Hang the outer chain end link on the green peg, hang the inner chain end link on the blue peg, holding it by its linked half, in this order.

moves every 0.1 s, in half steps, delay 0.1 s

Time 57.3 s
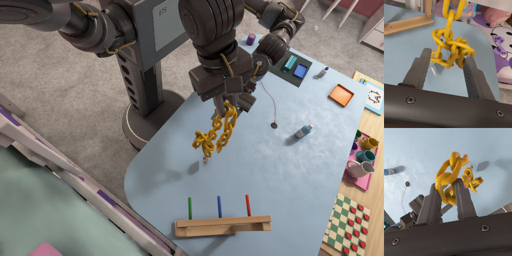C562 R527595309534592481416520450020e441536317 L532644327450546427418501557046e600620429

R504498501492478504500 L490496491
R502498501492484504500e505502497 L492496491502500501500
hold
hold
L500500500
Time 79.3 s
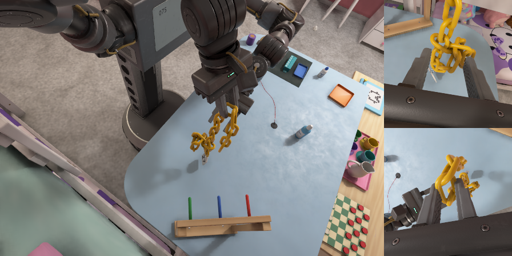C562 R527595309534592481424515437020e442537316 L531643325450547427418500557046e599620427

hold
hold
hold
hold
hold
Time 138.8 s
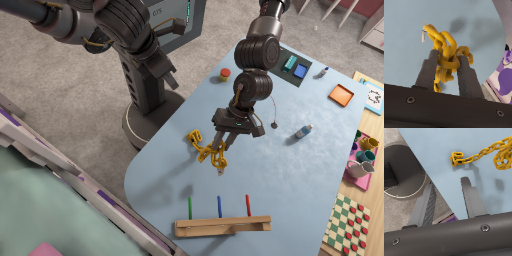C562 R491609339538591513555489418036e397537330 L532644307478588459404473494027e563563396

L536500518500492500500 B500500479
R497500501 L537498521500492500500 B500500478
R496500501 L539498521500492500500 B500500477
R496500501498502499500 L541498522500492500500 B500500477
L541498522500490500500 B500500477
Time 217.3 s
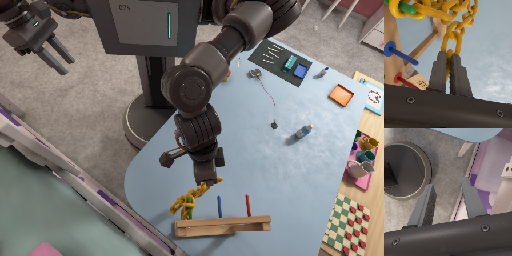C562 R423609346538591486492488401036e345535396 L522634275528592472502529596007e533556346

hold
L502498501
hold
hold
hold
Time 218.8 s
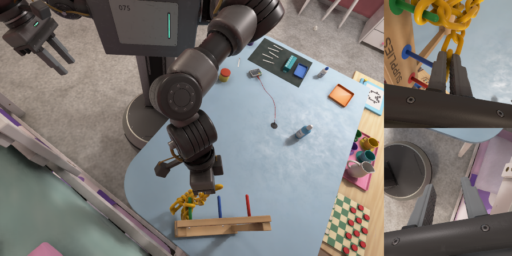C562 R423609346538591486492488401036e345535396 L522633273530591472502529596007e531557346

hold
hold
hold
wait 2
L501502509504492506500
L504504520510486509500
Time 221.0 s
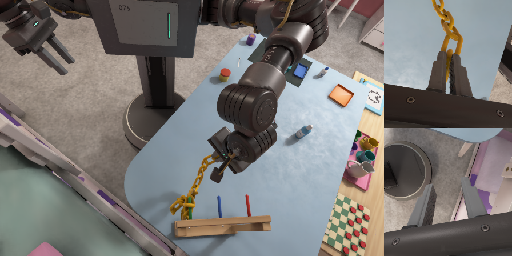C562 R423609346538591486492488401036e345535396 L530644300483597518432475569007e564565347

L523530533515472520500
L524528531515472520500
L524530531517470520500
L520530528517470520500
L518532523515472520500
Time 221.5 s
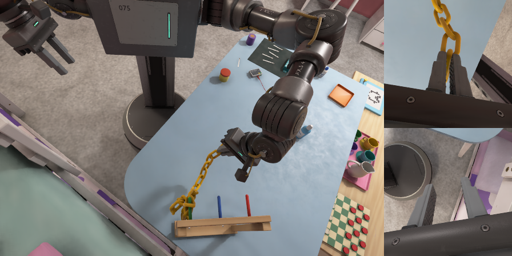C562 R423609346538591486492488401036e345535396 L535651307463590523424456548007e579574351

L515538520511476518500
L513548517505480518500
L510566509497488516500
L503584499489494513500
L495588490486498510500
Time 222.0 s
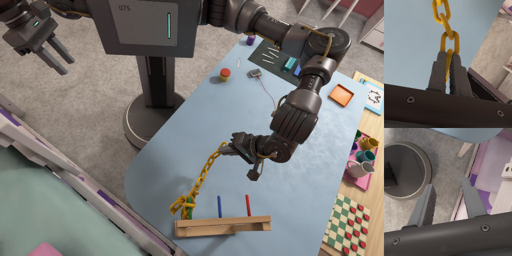C562 R423609346538591486492488401036e345535396 L538666311446582519425443534007e596592358

L490584486487500508500
L489574484487500506500
L489570484489500507500
L494560492487500508500
L503552503484500510500
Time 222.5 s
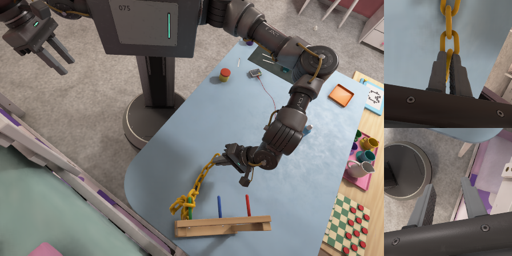C562 R423609346538591486492488401036e345535396 L536685308440579511430441540007e598605357

L510538514484498511500
L516526522484498511500
L517516525484500510500
L516510522487500508500
L511506518492500506500
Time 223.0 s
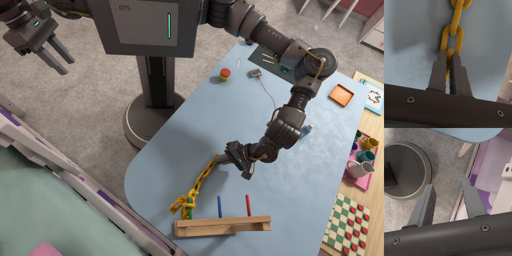C562 R423609346538591486492488401036e345535396 L539692312433575500434441548007e607612368

L508504513494500504500
hold
hold
hold
hold
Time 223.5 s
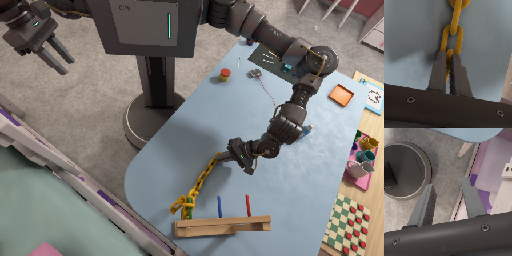C562 R423609346538591486492488401036e345535396 L540692314432573498436441549007e609613370

hold
L500500500500500500510
hold
hold
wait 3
L500500500508504496500
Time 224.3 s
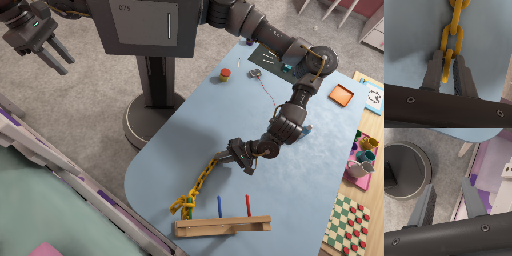C562 R423609346538591486492488401036e345535396 L540692314432573498436441549017e609613370

L500500500513508492500
L497498497516510489500
L497500497519510487500
L497500497518510489500
L498500499516508490500
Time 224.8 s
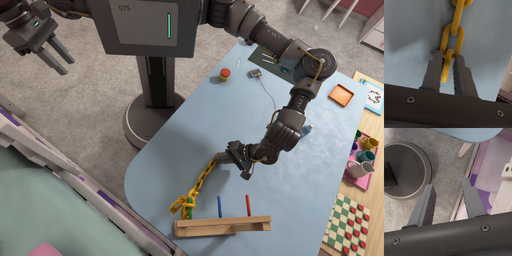C562 R423609346538591486492488401036e345535396 L540692314438578512434440546017e600609360

L500500500511506493500
L500500500
hold
L500500500500500500483
hold
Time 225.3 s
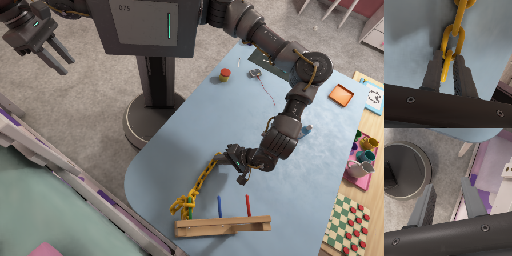C562 R423609346538591486492488401036e345535396 L540692314441579519434440545017e597608357

hold
hold
hold
hold
hold
L500484500499504497500
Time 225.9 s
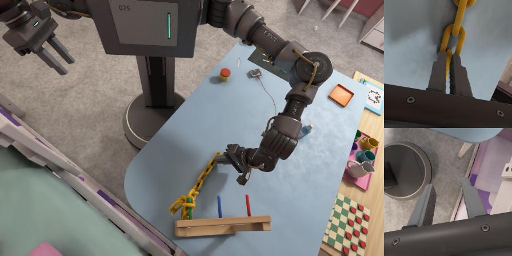C562 R423609346538591486492488401036e345535396 L540692313441579519434440545007e597608357

L496468499497508495500
L492448498497510491500
L490440499495514488500
L490440497492520485500
L488448498489524482500
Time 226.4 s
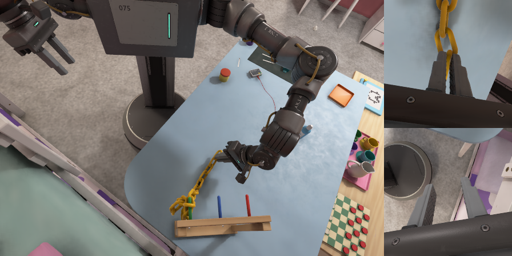C562 R423609346538591486492488401036e345535396 L539682313449583521434446552007e594598355

L489452496485526480500
L487456496486528479500
L487456494486530479500
L485458493484530478500
L484456491482528477500
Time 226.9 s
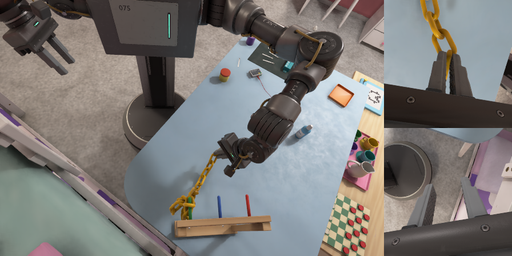C562 R423609346538591486492488401036e345535396 L536670312469593520441465573007e585584351

L483456488482528477500
L482456484482526477500
L481456481482526477500
L480456479480526477500
L479454474480528479500
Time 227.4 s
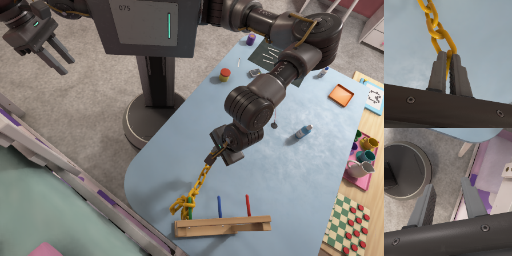C562 R423609346538591486492488401036e345535396 L531659308492599509456488589007e573571348

L478454470480526479500
L480456464480524479500e437452498
L478454457480524477500
L477450448480526477500
L477448440480526477500
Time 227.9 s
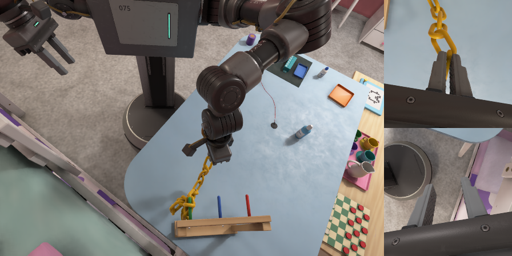C562 R423609346538592486492488401036e345535396 L526648299511599491477511597007e557560348

L479448428482524477500
L481448416486520479500
L485450411489516482500
L490460421492512487500
L496474440494508492500
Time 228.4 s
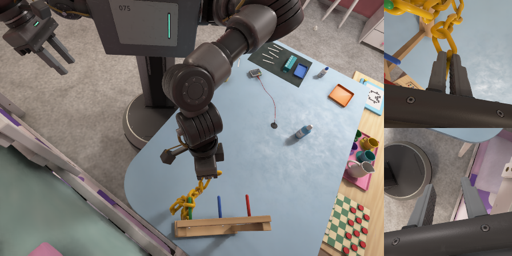C562 R423609346538591486492488401036e345535396 L521635279525594476498525597007e536557346

L500486466497504495500
hold
hold
hold
L500500500
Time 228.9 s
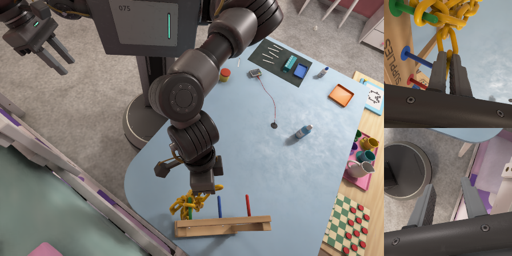C562 R423609346538591486492488401036e345535396 L521633273528593474502526596007e531558345

hold
hold
hold
hold
hold
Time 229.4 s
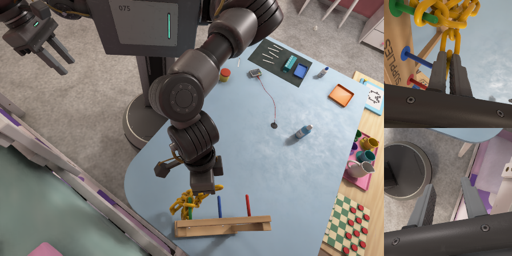C562 R423609346538591486492488401036e345535396 L521633273527593474501526596007e531558345

hold
hold
hold
hold
hold
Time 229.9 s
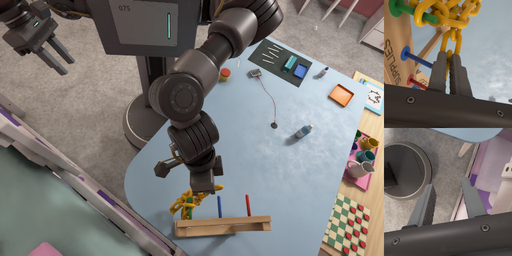C562 R423609346538591486492488401036e345535396 L521633273527593474501526596007e531558345

hold
hold
hold
hold
hold
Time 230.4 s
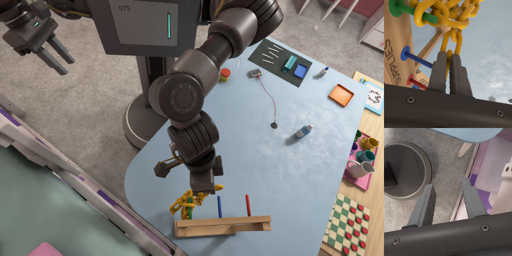C562 R423609346538591486492488401036e345535396 L521633273527593474501526596007e531558345

hold
hold
hold
L501500492497500501500
L502500482
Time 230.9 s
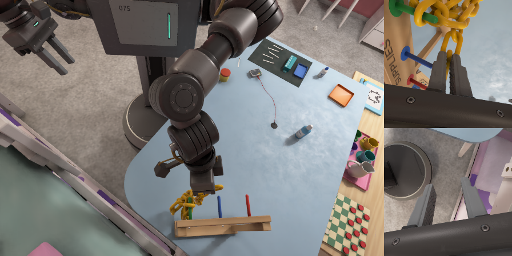C562 R423609346538591486492488401036e345535396 L521633273527593474501527596007e531559345

L504500476
L502500473498502499500
L502502473
L502502475
L500504473
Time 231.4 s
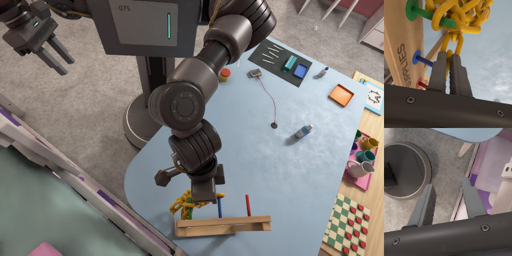C562 R423609346538591486492488401036e345535396 L521633267527592473502528596007e527563343

L499504472
L500504475
L499502483
L499500491
hold
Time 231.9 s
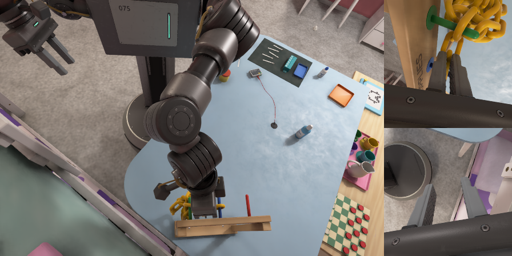C562 R423609346538591486492488401036e345535396 L521634261527592472502528596007e521568341

hold
hold
hold
hold
hold
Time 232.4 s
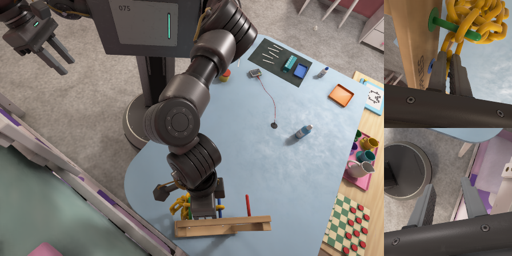C562 R423609346538591486492488401036e345535396 L521634261527592472502528596007e521568341

hold
hold
hold
hold
hold
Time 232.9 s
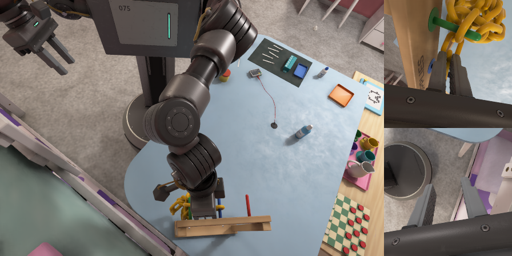C562 R423609346538591486492488401036e345535396 L521634261527592472502528596007e521568341

hold
hold
hold
hold
hold
